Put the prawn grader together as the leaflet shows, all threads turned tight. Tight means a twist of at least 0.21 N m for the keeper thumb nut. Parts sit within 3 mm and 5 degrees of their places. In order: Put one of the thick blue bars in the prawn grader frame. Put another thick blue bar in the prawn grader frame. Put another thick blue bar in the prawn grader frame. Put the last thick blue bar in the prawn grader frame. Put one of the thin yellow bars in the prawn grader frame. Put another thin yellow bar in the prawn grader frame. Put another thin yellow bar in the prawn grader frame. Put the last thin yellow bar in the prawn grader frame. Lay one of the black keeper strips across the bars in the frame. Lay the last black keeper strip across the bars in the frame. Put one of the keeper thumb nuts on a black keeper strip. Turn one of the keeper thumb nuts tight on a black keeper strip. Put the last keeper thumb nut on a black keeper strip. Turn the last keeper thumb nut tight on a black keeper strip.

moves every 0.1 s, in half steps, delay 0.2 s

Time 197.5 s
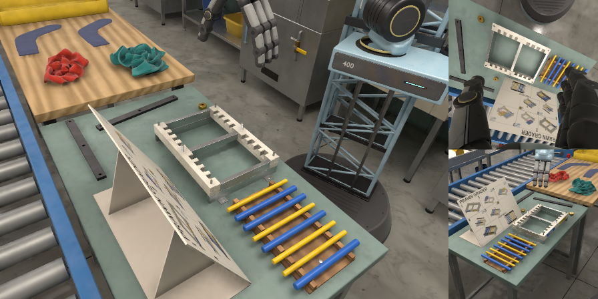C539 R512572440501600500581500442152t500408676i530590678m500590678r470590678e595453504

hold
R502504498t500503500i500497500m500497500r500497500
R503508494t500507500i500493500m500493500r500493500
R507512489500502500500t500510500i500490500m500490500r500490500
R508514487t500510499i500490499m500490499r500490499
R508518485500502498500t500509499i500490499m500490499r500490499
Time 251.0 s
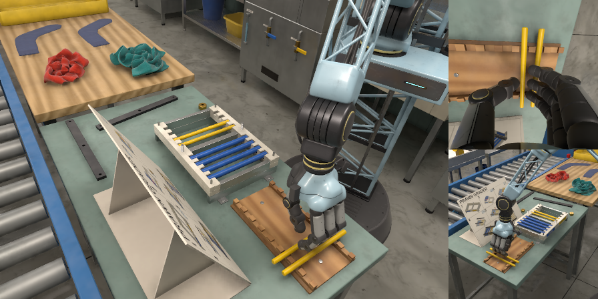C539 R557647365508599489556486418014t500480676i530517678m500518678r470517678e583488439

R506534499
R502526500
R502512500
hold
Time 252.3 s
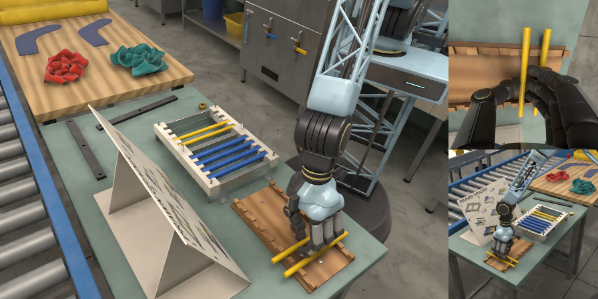C539 R558653365509599489557486419009t500483676i530515678m500515678r470514678e580492436

R500446502i500490496m500490496r500490496
R499430504t500517492
R487422520
R471426540
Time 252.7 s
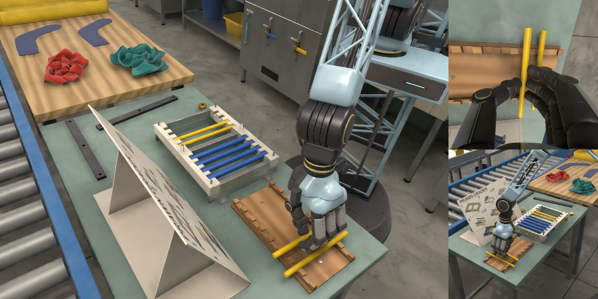C539 R558647365508599489557486419006t500485675i530515678m500514678r470514678e582488439

R452454565e493464553
R442484580e477476552
R437500587500502498500e465484553
R435502591498502498500e463488555
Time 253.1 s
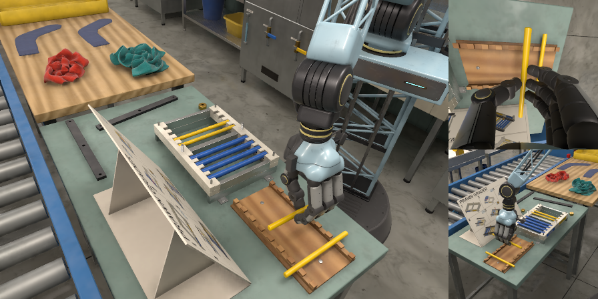C539 R552632373508599488557486419006t500485675i530515678m500514678r470514678e584478450

R435500591
R435500589
R437502589500500498500
R437502589
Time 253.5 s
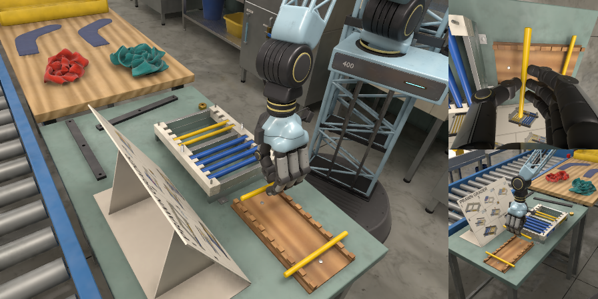C539 R539632392509599487556484419006t500485675i530515678m500514678r470514678e576475462

R437500589498500498500
R435500589
R435500591
R437502589500500498500
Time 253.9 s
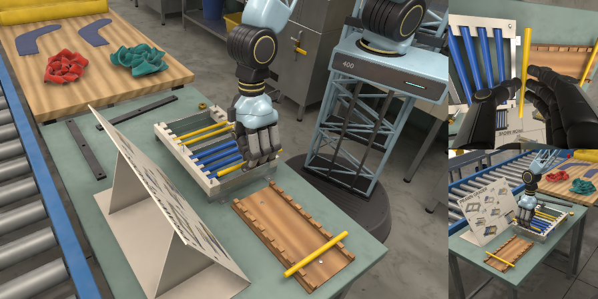C539 R525633412510598486556483419006t500485675i530515678m500514678r470514678e568474474

R437502587498500498500e470506550
R435502589
R437500589
R437500589500500500500
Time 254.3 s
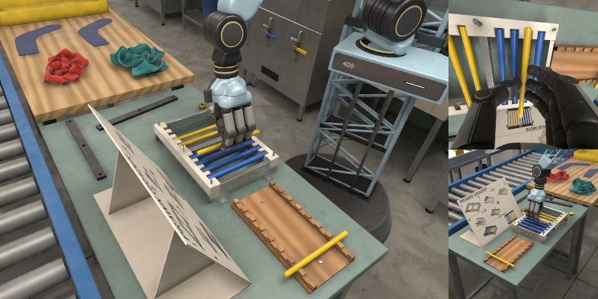C539 R512633431511598484556481419006t500485675i530515678m500514678r470514678e562475486

R439500587
R441502585500500498500
R449508573
R458518560500500500500
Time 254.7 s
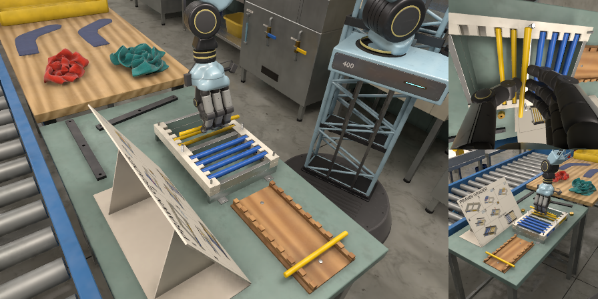C539 R498633450511598483556480420006t500485675i530515678m500514678r470514678e556477498

R474528536t500516493i500489496
R490532513
R498524502
hold
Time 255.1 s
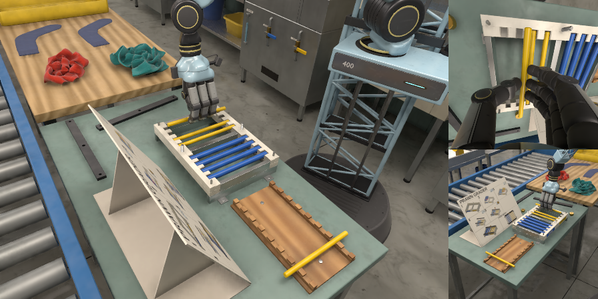C539 R489636463512598483556479420006t500485675i530515678m500514678r470514678e550481505

R502500500
hold
hold
hold
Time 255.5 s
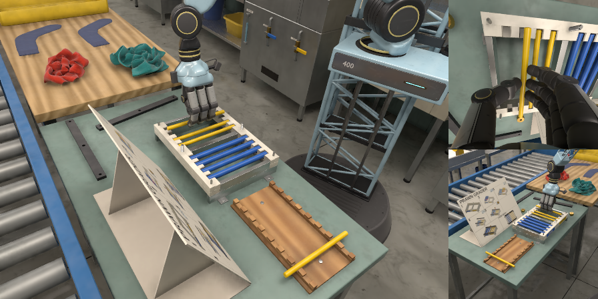C539 R489640463512598483556479420006t500485675i530515678m500514678r470514678e548483504

R500502500500496500500
R500506500500494500500
R500512502
R500514500500498500500
